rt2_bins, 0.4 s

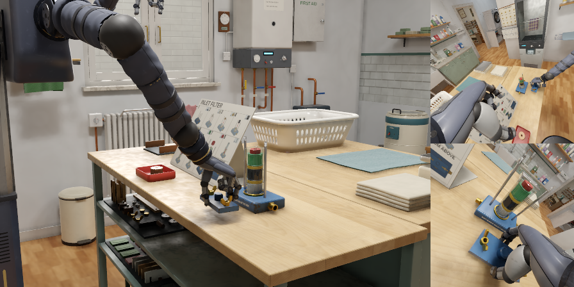R 381 -487 47, 0 0 -100, 98 -18 -1, 53, tips 15 12 125, 24 81 126, 6 81 125, -10 40 60, -21 40 55. L 425 -8 592, -26 -23 -94, -67 75 0, 47, tips 15 -4 125, 15 -89 126, 6 -43 74, -10 -40 66, -21 -39 59. Camera -324 -1482 436, 56 81 -19, 82 -57 0

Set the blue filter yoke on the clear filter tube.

0 140 130 202 128 128 130 152 128 128 128 128 128 128 128 128 128 128 129 127 128 129 126 128 128 128 128 128 128 129 128 128 128 128 128 128 128 128 128 128 128 128 128 128 128
